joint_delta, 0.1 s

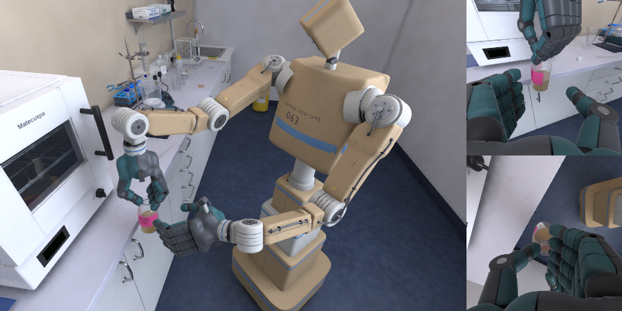R joints 71 8 44 16 -108 -152, 709 -128 150, 3 3 -100, -97 23 -3, 15, tips 0 -20 179, 43 20 183, 14 20 183, -14 20 183, -43 20 183. L joints 27 2 81 64 -64 28, 653 -30 92, 43 -85 -31, -89 -45 1, 92, tips 0 61 180, 43 -57 184, 14 -57 184, -14 -57 184, -43 -57 184. Torso joints 579. Camera 846 475 726, -52 -63 -58, -79 62 4

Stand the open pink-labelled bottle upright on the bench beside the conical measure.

R466521557538510634486t500524489i500489496m500488496r500488496l500489496 L468502642365424654501t500501500i500499500m500499500r500500500l500500500
